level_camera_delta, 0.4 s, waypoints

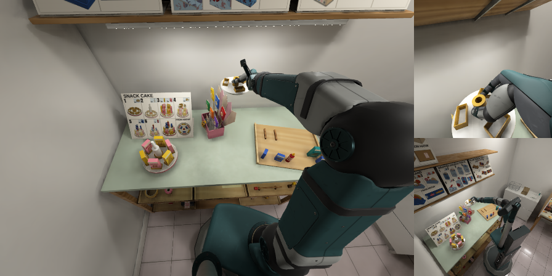R 148 373 633, -57 57 59, 72 0 70, 15, tips 15 25 124, 15 66 125, 7 45 63. Base. Head 19 54. Camera 774, 0 80 59, 100 0 0

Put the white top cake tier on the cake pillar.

R354497470500474500485t502519495i503483495m500500500 B500500500
